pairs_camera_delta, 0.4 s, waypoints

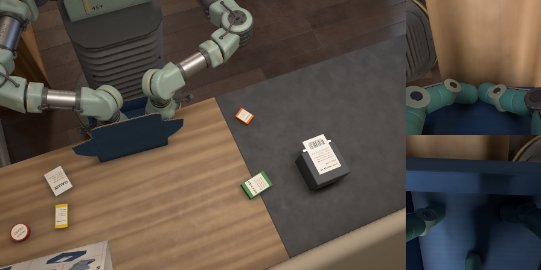R -273 7 1249, -6 39 92, 17 -90 39, 65, tips 0 -41 147, 35 19 146, -36 20 147. L -132 -44 1270, -6 39 92, 74 64 -22, 10, tips 0 13 143, 8 1 138, -15 -9 145. Base. Camera 2024, 6 -39 -92

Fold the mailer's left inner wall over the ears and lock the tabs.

R: position x=-4 y=+4 z=+13 rotation rx=-0.1 ry=-0.3 rz=+0.2 grip=+14 thumb thumb_x=+0 thumb_y=-1 thumb_z=+0 index index_x=+15 index_y=+16 index_z=+1 middle middle_x=+1 middle_y=-3 middle_z=+0 | L: position x=+1 y=+0 z=-4 grip=+11 thumb thumb_x=+0 thumb_y=+8 thumb_z=+2 index index_x=+8 index_y=-7 index_z=+4 middle middle_x=-4 middle_y=-2 middle_z=-1 | base forward=+0 left=+0 turn_left=+0.0
